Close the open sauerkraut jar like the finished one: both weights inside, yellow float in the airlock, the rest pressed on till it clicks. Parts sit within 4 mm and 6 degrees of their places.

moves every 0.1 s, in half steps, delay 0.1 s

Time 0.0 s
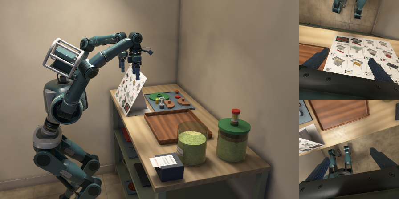C522 R482624643499600501519501402110e422605617 L455637724499600499480501598110e392602760

hold
R500498500 L500498500
R500490500e500490500 L500490500e500490500
R500480500e500478500 L500480500e500478500
R500472500e499470497 L500472500e500470500
R500464500e500464500 L500464500e500464500
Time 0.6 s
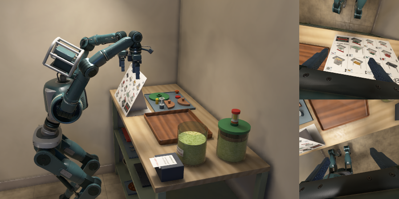C522 R482621643499600501519501402110e422601617 L455634724499600499480501598110e392598760

R500456500e501460503 L500456500e501460498
R500448500e500456513 L500448500e501458496
R500450500e498456514 L500450500e501458498
R500458500e499458504 L500458500e500460500
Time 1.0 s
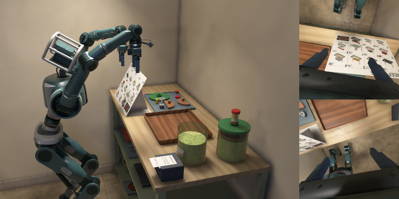C522 R482611643499600501519501402110e422591619 L455623724499600499480501598110e392589759

R500460500e500460500 L500462500e500460500
R500460500e499460502 L500460500e500460500
R500462500e501460498 L500462500e499460502
R500460500e501460498 L500460500e500460500
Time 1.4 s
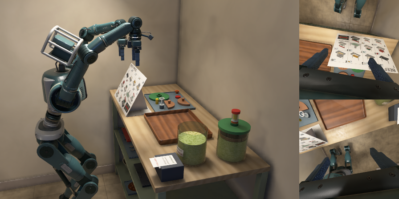C522 R482602643499600501519501402110e422582619 L455614724499600499480501598110e392580759

R500462500e501460496 L500462500e499460502
R500460500e499460502 L500460500e500460500
R500460500e500460500 L500460500e500460500
R500458500e500460500 L500460500e500460500
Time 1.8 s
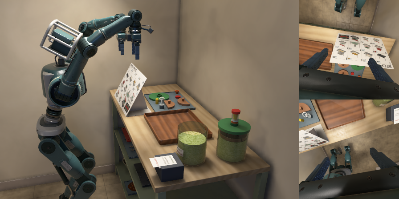C522 R482593643499600501519501402110e422573619 L455605724499600499480501598110e392571759

R500462500e501460496 L500462500e499460502
R500462500e501460498 L500460500e500460500
R500460500e499460502 L500460500e500460500
R500458500e499460502 L500460500e500460500
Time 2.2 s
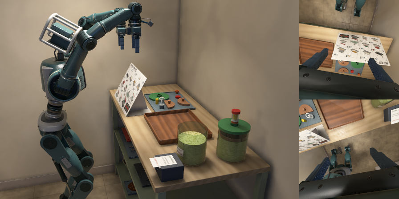C522 R482584643499600501519501402110e422564619 L455596724499600499480501598110e392562759

R500460500e501460496 L500462500e500460500
R500462500e501460498 L500460500e500460500
R500462500e500460500 L500460500e500460500
R500460500e499460502 L500460500e500460500
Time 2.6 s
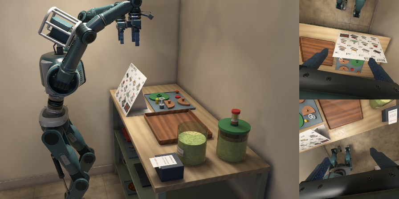C522 R482575643499600501519501402110e422555619 L455587724499600499480501598110e392553759

R500460500e499460502 L500460500e500460500
R500462500e501462496 L500462500e500460500
R500466500e504464489 L500468500e499460502
R500476500e500466487 L500476500e498464506
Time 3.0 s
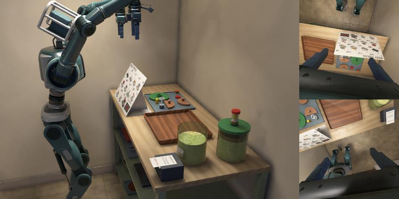C522 R482566643499600501519501402110e422547618 L455579724499600499480501598110e392544759

R500488500e498478493 L500486500e499478504
R500494500e498492499
hold
hold
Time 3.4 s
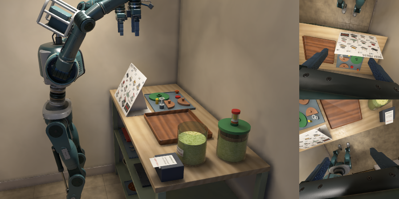C522 R482564643499600501519501402110e421544617 L454577724499600499480501598110e392542760

hold
R500500500
B500500497
B502500490
B503500480
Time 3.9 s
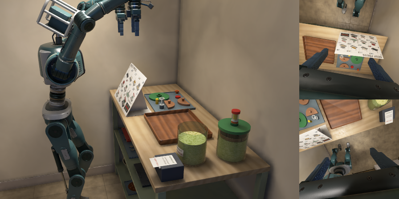C522 R482564642500600501518501402110e421544616 L455576723499600499481501598110e393542759

B505500470
B506501461
B507501453
B509501446
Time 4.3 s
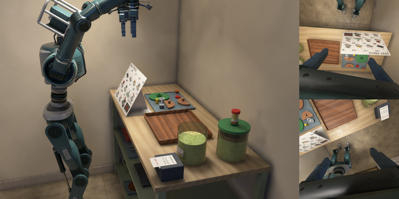C522 R479564628500600501507501400110e415544610 L462576712499600499492501600110e404542756

B510500439
B510500433
B511500428
B512501425
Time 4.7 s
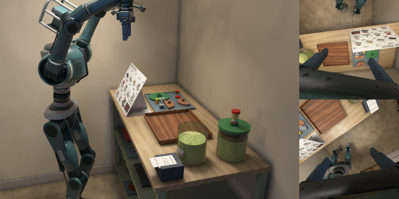C522 R470564606500600501486501401110e404544601 L470576692499600500513501599110e422542746

B512501423
B512500421
B513500420
B513501421
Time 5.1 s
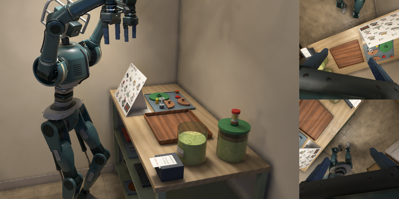C522 R453564583500600501463501407110e388544594 L474576666499600500536501593110e441542730

B512501424
B511500428
B510500432
B510500437
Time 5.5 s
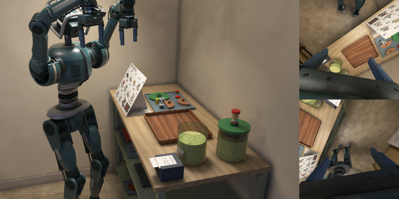C522 R433564565500600501443501418110e372544590 L472576641499600500556501583110e454542711

B509501443
B508501450
B506500459
B505500467
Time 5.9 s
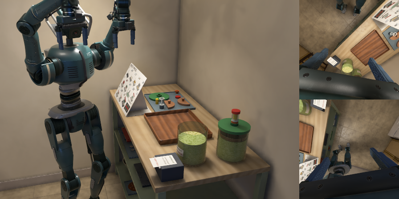C522 R417564556500600501431501428110e361544590 L468576625499600500568501573110e461542697

B504500477
B502500486
hold
hold
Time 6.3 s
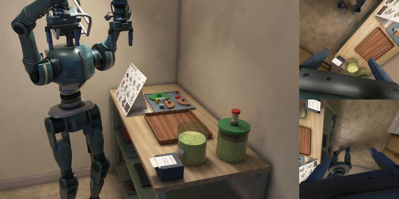C522 R412564553500600501427501431110e357544591 L465576620499600500572500570110e462542692

hold
hold
L504502499500498500460
L520508502500492500460e518508504
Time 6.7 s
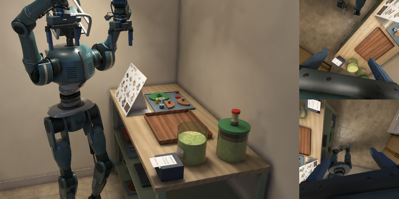C522 R412564553500600501428501431110e357544591 L466577620499600500571501570107e462542692

L540518506500486500460e534516505
L567530509500476500460e548524509
L587538511500468500460e553530511
L595542511500464500464e545528510
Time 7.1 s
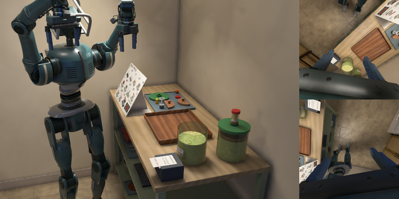C522 R412564553500600501428501431110e357544591 L479583622499600500558500581071e472547694

L596544514500462500500
L594542515500464500500e543532510
L594542515501464498500e544534508
L593544517501464498500
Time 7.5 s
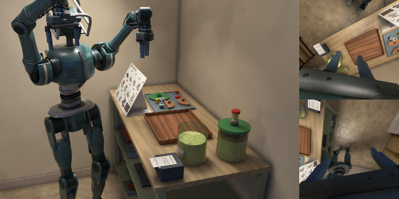C522 R412564553500600501428501431110e357544591 L500592625499600500533500594044e481553696

L594546520500464500500e538538506
L592546521498464499500e536540505
L591546525501464498500e536540505
L590548529501464498500e537542503
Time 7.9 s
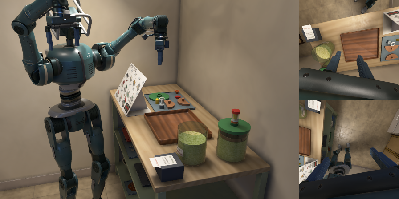C522 R412564553500600501428501431110e357544591 L521603630499600500506500600044e489562697

L587550530500464500500
L584550533500464500500e530544505
L583550537501464498500e527544507
L578552544501464498500
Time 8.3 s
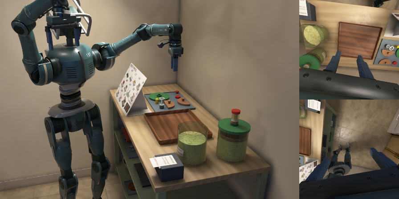C522 R412564553500600501428501431110e357544591 L539614638499600500477499597044e496572697

L575552547499466497500
L571554554499464497500e526542519
L565556559500464500500e521540519
L561556566500464500500e519538525
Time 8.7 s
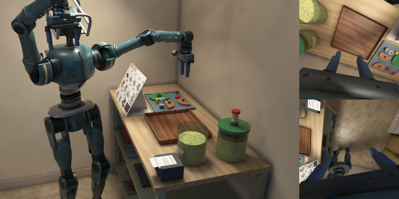C522 R412564553500600501428501431110e357544591 L555626650499600500452500588044e501580701

L553556570500464500500e517538533
L546556573500464500500
L540554578501464498500
L534554584501464498500e509532557
